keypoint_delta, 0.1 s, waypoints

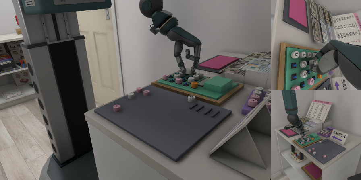R 161 211 629, -1 95 -31, 100 0 -4, 6, tips 15 32 124, 16 60 125, 6 44 63. Camera 1041, -3 40 92, 100 7 0

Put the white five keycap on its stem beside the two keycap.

R501506500505500499494500499t501509497i502492498m500500501
